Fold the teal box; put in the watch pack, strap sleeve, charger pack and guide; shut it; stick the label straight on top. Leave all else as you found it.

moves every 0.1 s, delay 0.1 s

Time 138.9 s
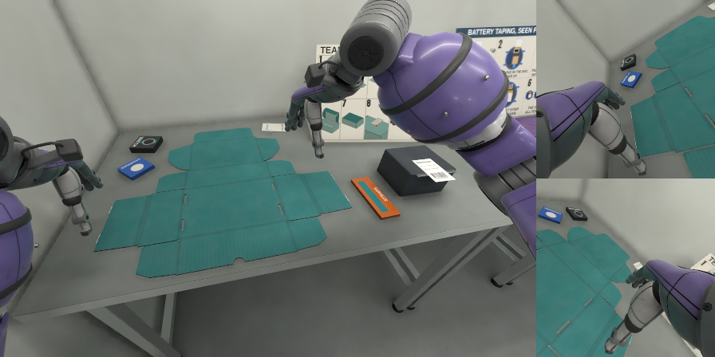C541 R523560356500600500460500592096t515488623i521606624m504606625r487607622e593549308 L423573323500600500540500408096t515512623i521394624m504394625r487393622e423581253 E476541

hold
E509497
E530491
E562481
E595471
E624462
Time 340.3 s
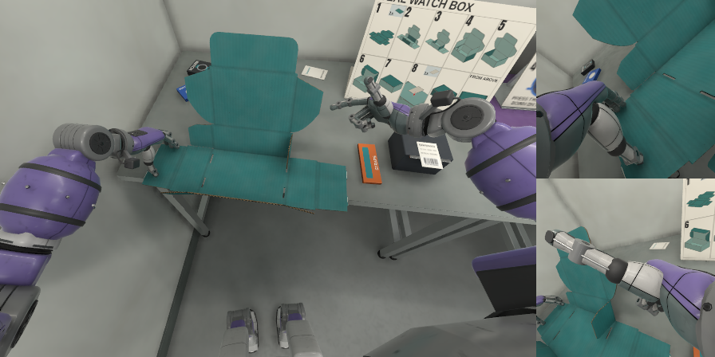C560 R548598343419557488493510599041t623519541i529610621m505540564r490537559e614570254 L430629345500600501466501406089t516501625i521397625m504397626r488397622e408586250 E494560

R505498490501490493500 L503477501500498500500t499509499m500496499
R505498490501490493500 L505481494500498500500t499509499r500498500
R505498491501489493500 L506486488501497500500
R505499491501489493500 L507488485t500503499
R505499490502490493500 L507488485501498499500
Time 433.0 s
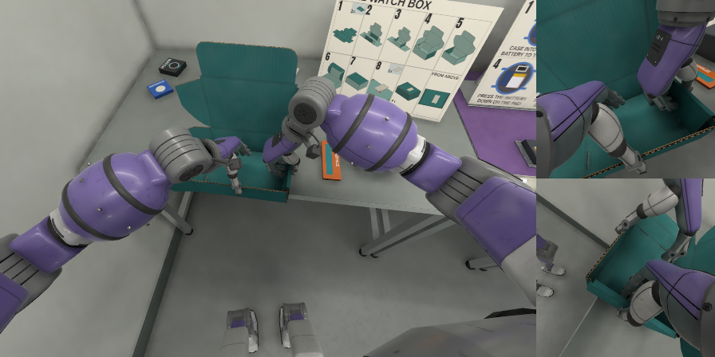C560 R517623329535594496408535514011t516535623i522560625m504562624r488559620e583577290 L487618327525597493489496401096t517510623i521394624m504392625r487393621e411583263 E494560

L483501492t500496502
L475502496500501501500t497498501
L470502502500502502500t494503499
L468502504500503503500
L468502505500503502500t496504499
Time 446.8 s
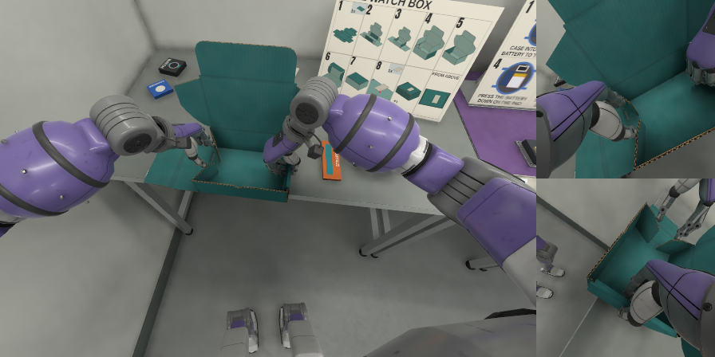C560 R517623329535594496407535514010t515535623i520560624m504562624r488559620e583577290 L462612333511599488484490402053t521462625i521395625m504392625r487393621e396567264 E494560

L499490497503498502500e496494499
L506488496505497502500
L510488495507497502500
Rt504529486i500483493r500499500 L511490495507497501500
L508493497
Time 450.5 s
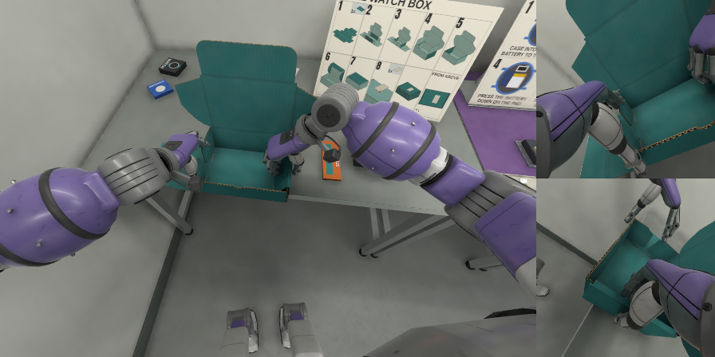C560 R515623330515599498402515515032t515524625i521570626m504571626r488570621e589579284 L462614329507598516495517402096t515512623i522394624m504393625r487393621e394571254 E494560

R500501500i500498500
Ri500498500
Ri500498499
Rm500499500
Rm500498500
hold
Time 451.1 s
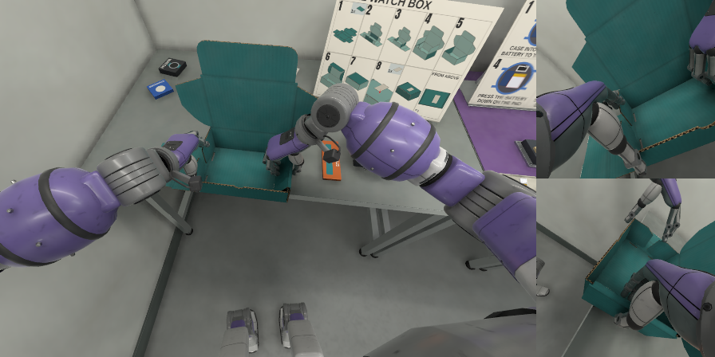C560 R515623330515599498402515515031t515524625i521569625m504571626r488570621e589579284 L462614329507598516495517402096t515512623i522394624m504393625r487393621e394571254 E494560

hold
L501501500
L501501501
Rm500499499 L501502501
L501502501
L501503501
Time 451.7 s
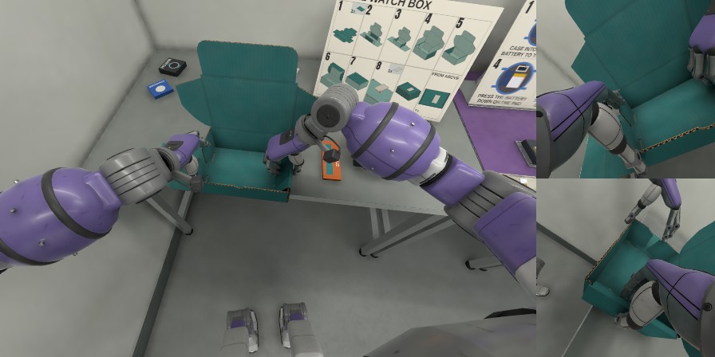C560 R515623330515599498402515515030t515524625i521569625m504570625r488570621e589579284 L462615330507598516495517402096t515512623i522394624m504393625r487393621e395571254 E494560

L501503500
L501503499
Ri500500501 L500503499
L500503499
L499503498
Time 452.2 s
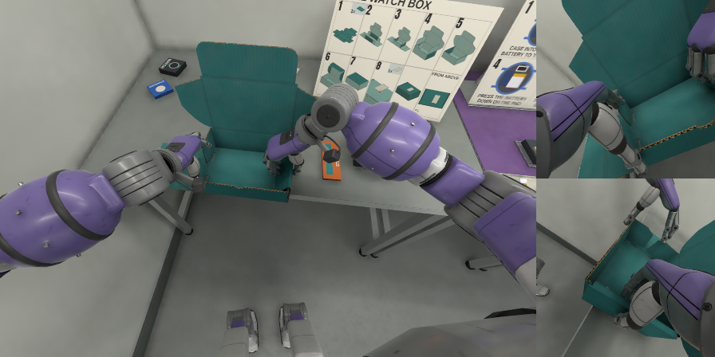C560 R515623330515599498402515515031t515524625i521569626m504569625r488570621e589579284 L463616330507598517494517402096t515513623i522394624m504394625r487393621e395572254 E494560

L499503498
L499503498m500500501
Ri501500499 L500503498
L500503498
hold
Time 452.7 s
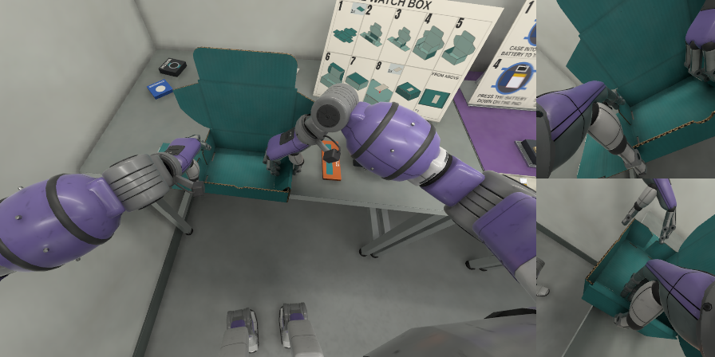C560 R515623330515599498402515515031t515524625i522569625m504569625r488570621e589579284 L463617328507598517495518402096t515512623i522394624m504394626r487393621e395572253 E494560

hold
Ri499500500
Rm500500501
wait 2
Lt501494502
Lt502489502
Lt502490501
Lt502492500
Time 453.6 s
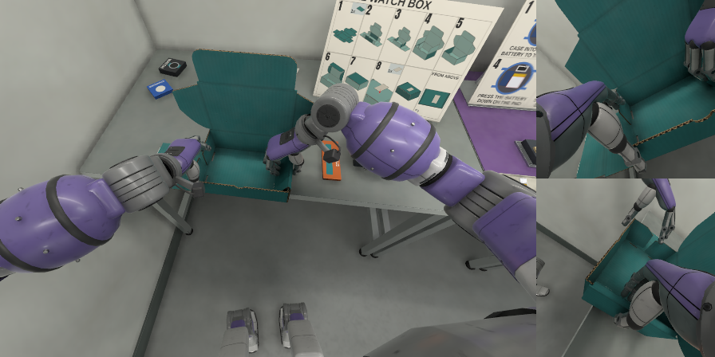C560 R515623330515599498402515515031t515524625i521570625m504570626r488570621e589579284 L463617328507598517495517402095t516505625i522394624m504394626r487393621e395572253 E494560

Rm500500499 Lt501494500
Lt501495500
Lt501493500
Lt502494500
Lt501497500
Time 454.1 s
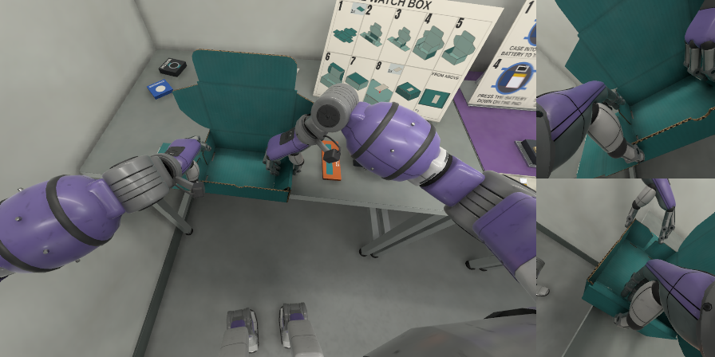C560 R515623330515599498402515515031t515524625i521570625m504570625r488570621e589579284 L463617328507598517495517402088t517497624i522394624m504394626r487393621e395572253 E494560

Lt501500501
Rt500501499m501499500 Lt502498501
Lt502497501
Rt500504499i500501500m500501500r500498500 Lt501499501
R502501500500500501500t500510498i500496499m500498499r500496500 Lt501501500
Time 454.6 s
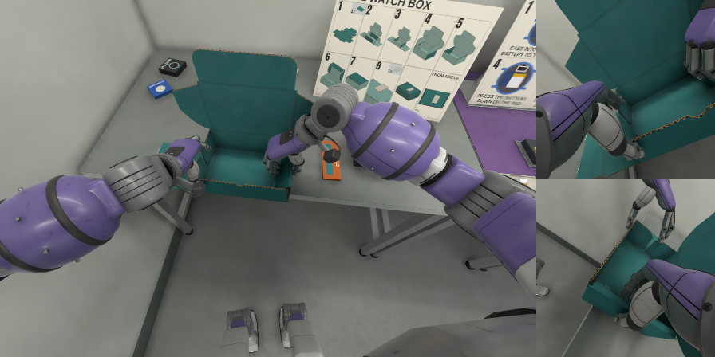C560 R515623330515599498402515515031t515524624i521570625m505570625r488570621e589579284 L463617328507598517495517402087t519496625i522394624m504394626r487393621e395572253 E494560

R504501500500500502500t501519496i500491498m500495499 Lt500505500
R505501500500500502500t502525492i500486496m500492498 Lt499509498
R504501500500499502500i500487497m500494499 Lt499511498
R503501500500499503500t502516495i499488497m500495499r500497500 Lt499501499
R500500500500500500500t501507498i499489497m500497499r500496500 L500500500500500500500t500494500
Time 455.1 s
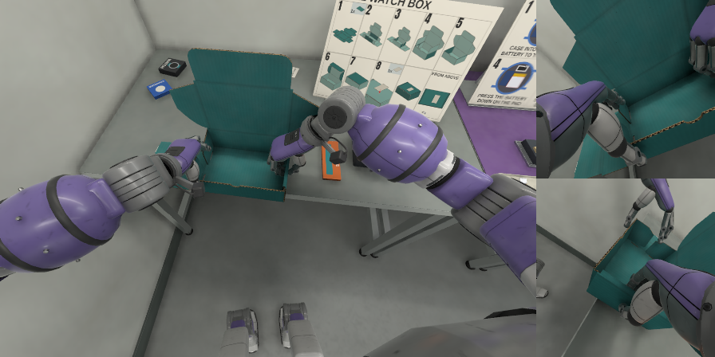C560 R517623329512599498402512514006t516542620i521562623m504563623r488566621e591578282 L463617328507598517495517402096t518506624i522394624m504393626r487393621e395572253 E494560

Rt501508498i499487496m500495499
Rt501510497i500487496m500495499r500497500 Lt500495500
Rt501511496r500497500
R500500500t501513496i500487496m500495499 Lt500498500
Rt501513495r500497500 Lt500498500
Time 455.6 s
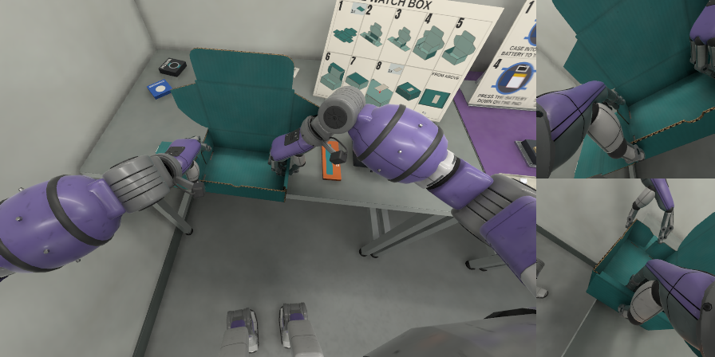C560 R517623329512599498402512515005t516540621i521560624m504561624r488561621e591578282 L463617328507598517495517402089t518498624i522394624m504393626r487393621e395572253 E494560

Rt501514495i499487495m500495498r500497499 Lt499499501
Rt501515495i499486495m500494498 Lt500497501
Rr500497499 Lt500495502
Rt502522490i499482493m500492497r500497499 L500500501t500497501
Rt503524488i499482492r500497499 L500500502t500500501
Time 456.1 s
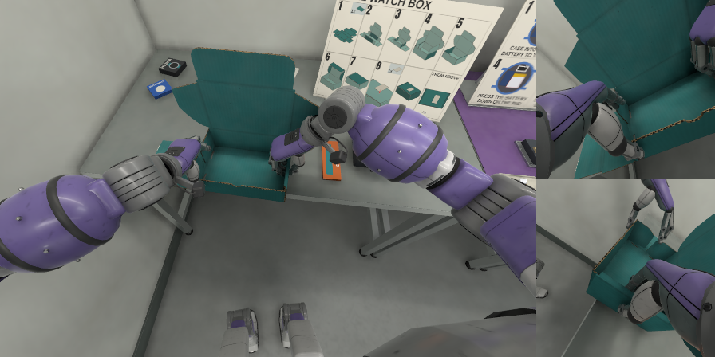C560 R517623329512599498402513514004t516540623i521559625m504559624r488559621e591578282 L463617328507598517495517402086t518495626i522394624m504393626r487393621e395572253 E494560

Rt503526488i499480492m501491496r500497499 L500500502t499507499
Ri499480491 L500500502t499512498
Rt502525488 L500500502t499513497
Rr501497499
hold
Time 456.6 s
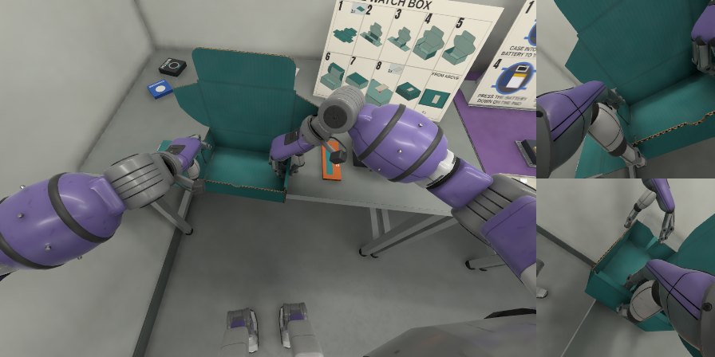C560 R517623329512599498402512515003t518540623i526558625m505558624r487558621e591578282 L463617329507598517495517402096t517507624i522394624m504394626r487393621e395572253 E494560

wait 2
R500502499
R501503499
R501504499
R501505499
R500506499t499526487i493480490
R501507499
R501508500
R501509500
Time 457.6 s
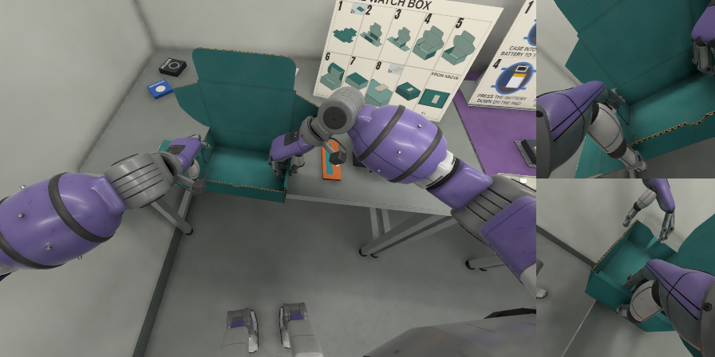C560 R517624330512599499402512515003t517539623i524557624m505557623r488557621e591579282 L463617329507598517495517402096t517510623i522394624m504394626r487393621e395573254 E494560

hold
Rt503529485i496485494m500494498
hold
hold
hold
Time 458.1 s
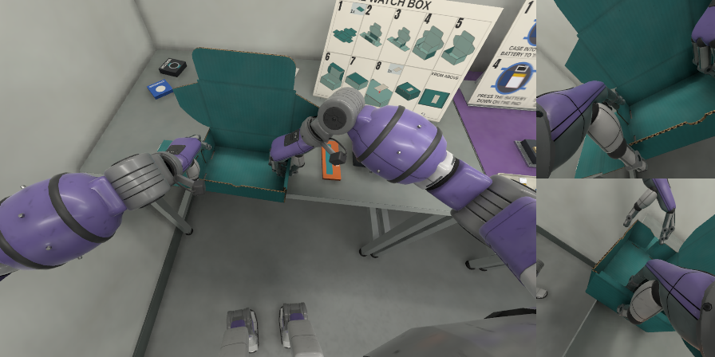C560 R517624329512599498402512514003t517539623i521558624m505557623r488557621e591579282 L463617329507598517495517402096t517510623i522394624m504394626r487393621e395573254 E494560

Lt499500500i499503501m500504499r500503500
L499498502500501500500t498502500i499500500m500500499r500500501
L498495502
L498494502500502499500r500499500
L499495503500502499500
L499497504
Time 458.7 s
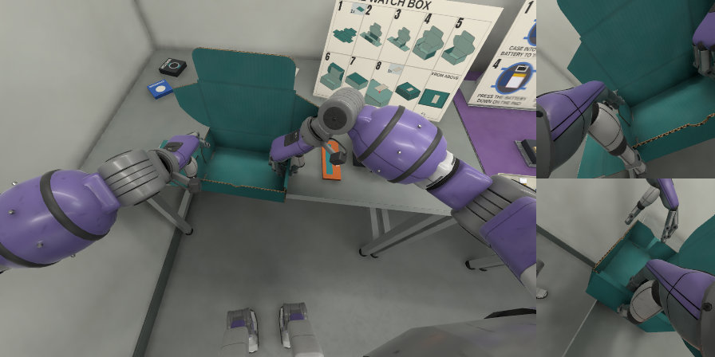C560 R517624329512599498402512514003t517539623i521558624m505557623r488557621e591579282 L462615330508598517493517402096t515512623i521395624m504394625r487393622e394571254 E494560

L499498505
L499499505
L500499505
L500499506
L499499506
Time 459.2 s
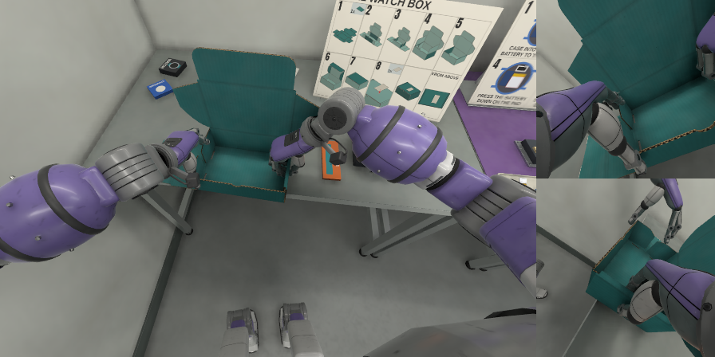C560 R517624329512599498402512514003t517539623i521558624m505557623r488557621e591579282 L462614332508598517492517402096t515512623i521394624m504394625r487394621e394571255 E494560

L500501504
L500503503
Lt500498501
hold
Lt500496501
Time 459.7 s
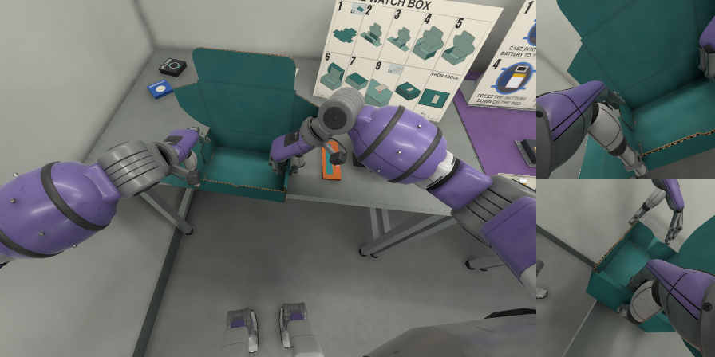C560 R517624330512599499402512514003t517539623i521558624m505557623r488557621e591579282 L462614333508598517492517402096t515515622i521394624m504394625r487394621e394571256 E494560

hold
Lt501494502
hold
Rt502526488i499486494m500495498 Lt501493503
Rt501520492i499490496m500496499r500499500 L500502502
R501507501t501515494i499492497m500498499 L500503502t500493502
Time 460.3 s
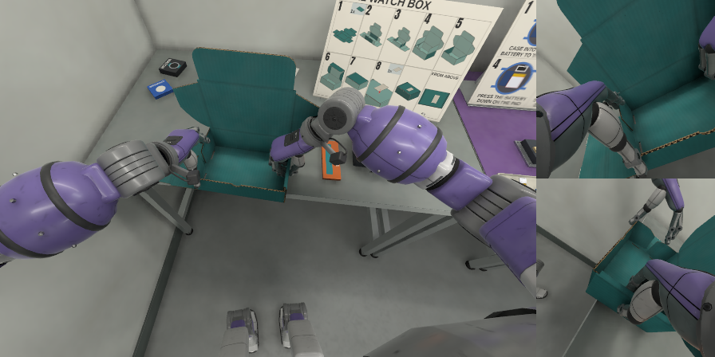C560 R517624330512599499402512514003t516539623i521558624m505558623r488557621e591579282 L462614333508598516492517402096t515514622i521394624m504394625r487394621e394571256 E494560

Rt501512496i500494498m500499500r499500500 L500503503
R501506502t500510496i500495498 L500503503
R501505501t500509497i500496499m500499500 L501502503
R501504501t500508497
Rt500507498i500497499m500499500 L501501502t500498500
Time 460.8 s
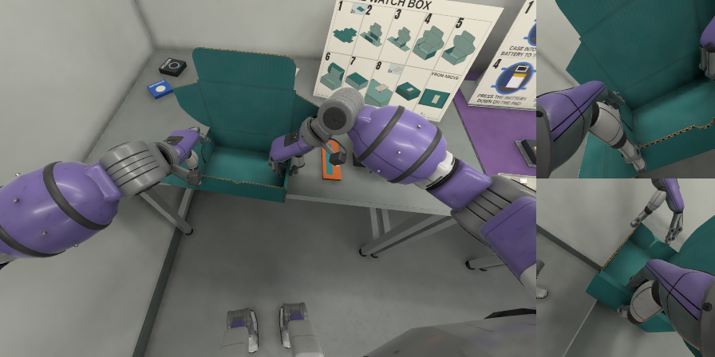C560 R517624329512599498402512514005t516538623i521558624m505558624r487558621e591579282 L462615333508598517492517402096t515510623i521394624m504394625r487394621e395571256 E494560

R500503502t500506498i500497499 L501501503t500500499
L501502503t500502499
R501502502m499500500 L501502503t500502499
Rt500506499i500498500 Lt500504499
Rr501500500
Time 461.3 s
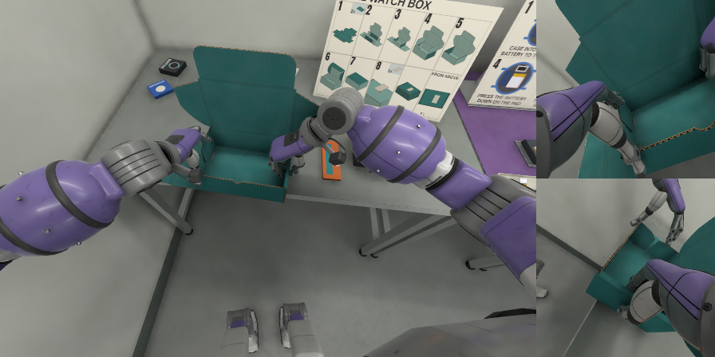C560 R517624329512599498402512514006t516538623i521559624m504559624r487558621e591579282 L462615334508598517492517402096t514515621i521394624m504394625r487394621e395572256 E494560

Rm500499500 Lt501501500m500500501
Ri499497499
R500502501i499496499m501498500
Rr500501500
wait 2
Rt500514494i500492497m500496498r500499500
R500503501t502525489i500486495m500493497r500498499 Lm501500500
R501504501t503531485i499483493m500491496r500497499
R501504501t503530485i499483493
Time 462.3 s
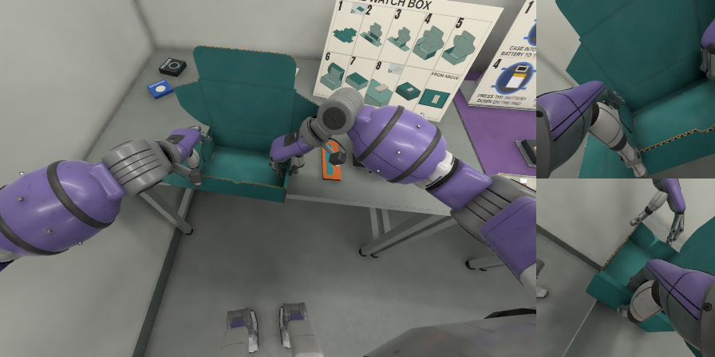C560 R517624329512599498402512514004t516539623i521558625m504558624r488558621e590579282 L462615334508598517492518402096t514517620i521394624m504393626r487394621e395572256 E494560

R501505501i499483492
R501506501
Lm500501500
R501507501 Lt501500500
R500508501
R500509500
R501509500 Lm499501500
R501510500499500499500 Lm499502500
R501511500
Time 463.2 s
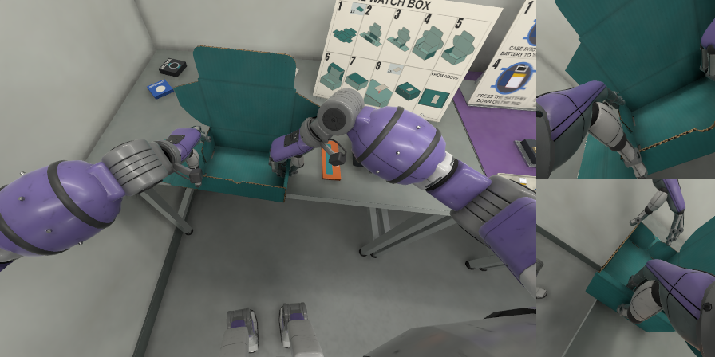C560 R517624330512599499402512514003t516539623i522557624m504557624r488557620e590579282 L462615334508598517492518402096t515517620i521394624m504393625r487394621e395572256 E494560

R501512500
hold
L500501501
hold
hold
Lm501503501
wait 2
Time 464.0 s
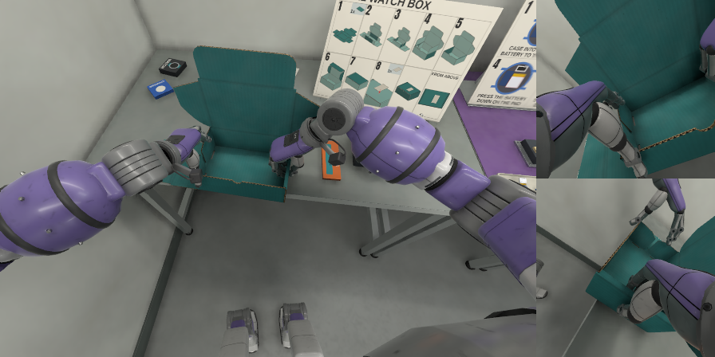C560 R517625330512599498402512514003t516539623i522557624m504557623r488557620e590579282 L462615334508598517492518402096t515517620i521394624m504393625r487394621e395572257 E494560

hold
R501509500500500500500t503528487i498486495m500494498
R501507500t502522490i498489496m500496499
R500505500501501501500t501518493i499491498m500497500r500500501
R500504500501501502500t501515495i500493498m500498500 Lt500499500m499502501
